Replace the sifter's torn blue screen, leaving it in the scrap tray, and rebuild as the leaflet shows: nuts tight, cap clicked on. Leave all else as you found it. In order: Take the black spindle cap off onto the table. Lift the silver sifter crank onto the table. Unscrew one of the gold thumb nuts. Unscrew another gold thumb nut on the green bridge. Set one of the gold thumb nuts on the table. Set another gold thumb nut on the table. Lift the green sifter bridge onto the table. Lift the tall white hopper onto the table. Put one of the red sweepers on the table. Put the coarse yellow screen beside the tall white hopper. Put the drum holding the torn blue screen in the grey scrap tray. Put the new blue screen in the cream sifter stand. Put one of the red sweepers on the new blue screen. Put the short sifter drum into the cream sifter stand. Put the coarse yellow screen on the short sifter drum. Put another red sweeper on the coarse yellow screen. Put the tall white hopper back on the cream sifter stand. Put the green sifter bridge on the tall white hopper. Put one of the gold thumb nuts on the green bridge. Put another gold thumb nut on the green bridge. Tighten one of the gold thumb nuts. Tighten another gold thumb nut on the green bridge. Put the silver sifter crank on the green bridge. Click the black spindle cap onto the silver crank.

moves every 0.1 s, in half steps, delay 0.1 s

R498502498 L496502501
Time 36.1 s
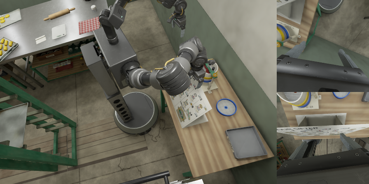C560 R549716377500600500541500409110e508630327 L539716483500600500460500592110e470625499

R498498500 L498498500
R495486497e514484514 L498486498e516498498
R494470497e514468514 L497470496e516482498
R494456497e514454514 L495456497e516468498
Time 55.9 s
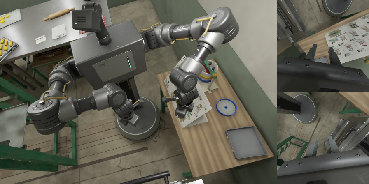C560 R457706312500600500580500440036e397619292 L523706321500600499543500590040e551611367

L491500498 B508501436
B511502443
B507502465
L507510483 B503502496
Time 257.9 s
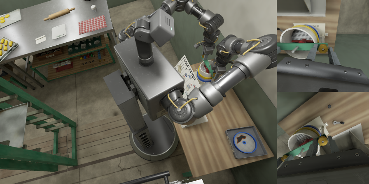C560 R591741398500600500495500400036e596631348 L582741439500600500499500600036e535648472

R496500498500500500500
hold
hold
hold
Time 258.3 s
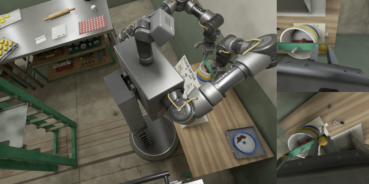C560 R591741398500600500495500400028e596631348 L582741439500600500499500600027e535648472

R498502498500508500500 L496500498500508500500
R498502498500544500500 L496502498500544500500
R498502498500584500500 L496502498500584500500
R498502498500610500500 L496502498500608500500
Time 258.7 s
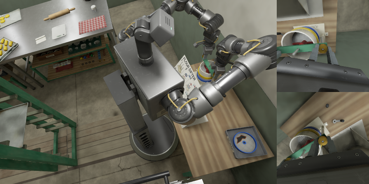C560 R591741398500600500477500403028e596632348 L582741439500600500517500599027e535648472

R498502498500616500500 L496502498500614500500e507478481
R498502498500616500500 L496502498500616500500
R496502498500614500500 L496502498500616500500
R496502498500616500500 L496502498500618500500
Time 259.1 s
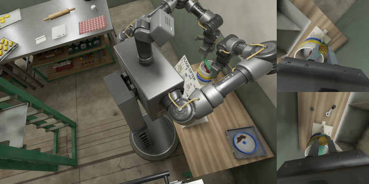C560 R591741398500600500416500447027e599637346 L582741439500600500581500559027e535643470

R496502498500616500500e510528497 L496502498500616500500e508480477
R496502498500616500500 L496502498500616500500
R496502498500616500500 L496502498500616500500e509496483
R498502498500616500500 L496502498500616500500
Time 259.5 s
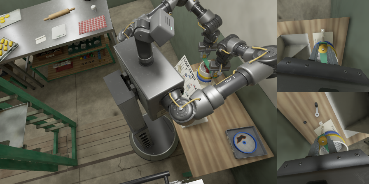C560 R591741398500600500402500522027e601641344 L582741439500600500599500484027e535638467

R498502498500616500500 L498502498500614500500e506508494
R498502498500616500500 L498502498500616500500e506512496
R498502498500616500500 L498502498500616500500e506516500
R498502498500616500500e500510504 L498502498500616500500
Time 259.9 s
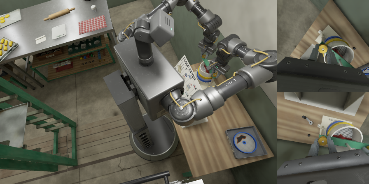C560 R591741398500600500446500584027e603647343 L582741439500600500558500419027e535637467

R498502498500616500500e497502508 L498502498500616500500e506510496
R498502498500616500500 L498502498500616500500
R498502498500616500500e498504506 L498502498500616500500e506512498
R498502498500616500500 L498502498500616500500e506516500
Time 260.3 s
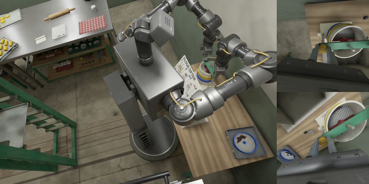C560 R591741398500600500522500597027e604648342 L582741439500600500484500401027e535637466

R498502498500616500500e498506506 L498502496500616500500
R498502498500616500500e496502506 L498502496500616500500e506510496
R498502498500616500500 L498502496500616500500e506510496
R498502498500616500500e498504506 L498502496500618500500e506514498
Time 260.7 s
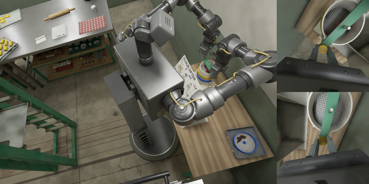C560 R591742398500600500584500554027e603648342 L582741439500600500419500441027e536637466

R498502498500612500500e497502508 L498502496500612500500
R498502496500576500500 L496502498500576500500e506508496
R496502498500538500500 L496502500500536500500
hold
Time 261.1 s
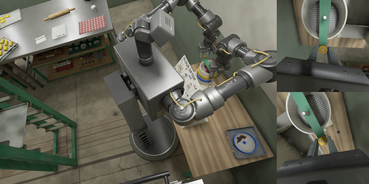C560 R591742397500600500600500497029e603647343 L582741439500600500400500497029e536637466

hold
hold
R498502500500520500500 L496502500500520500500
R498502500500538500500 L496502500500538500500e506510496
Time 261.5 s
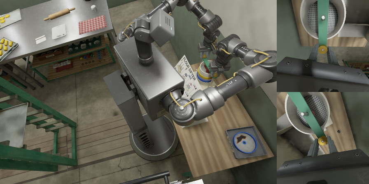C560 R591742397500600500600500494029e603647343 L582741439500600500400500500028e536637467

R498502500500550500500 L498502498500548500500e506516498
R498502498500548500500 L498502498500546500500
R498502498500532500500 L498502500500530500500
hold
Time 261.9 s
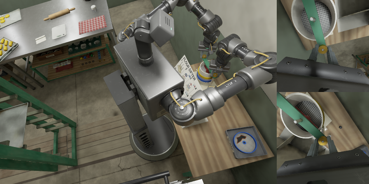C560 R591742398500600500594500465028e604649342 L582741439500600500404500530027e536637467

L498502498500502500500
hold
hold
R498502498500510500500 L498502498500512500500
R498502498500524500500e496494506 L498502498500524500500
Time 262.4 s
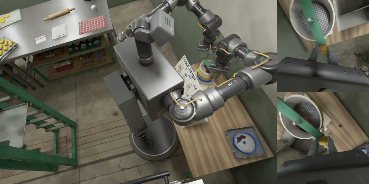C560 R591742398500600500592500461028e604649342 L582742439500600500405500532027e536637466

R498502498500532500500e493486511 L498502498500532500500
R498502498500530498500 L498500498500534500500
R498502500500522498500 L498500500500526500500
hold
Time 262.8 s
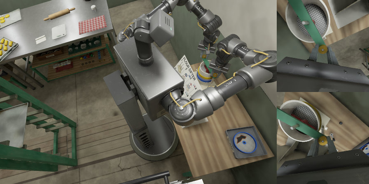C560 R591742398500600500584500446028e603647342 L582742439500600500412500548028e536636466

hold
hold
R498502500500504500513 L498500498500504498512
hold
hold
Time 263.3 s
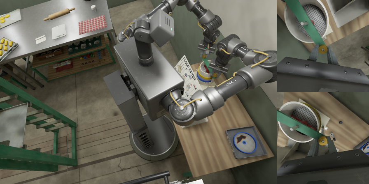C560 R591742398500600500583500444031e603647343 L582742439500600500414500551028e536636466

hold
R496500498 L496502500
hold
R496490498 L496492500
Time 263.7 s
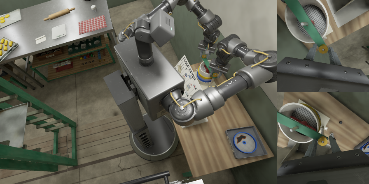C560 R592742398500600500582500443040e603647343 L582741439500600500415500552040e536636466

R496472498 L496476500
R497456488502498500500 L489456513500496500500
R498450470506496498500 L477444534500490500500
R498462450508492497500 L462438559500480500540
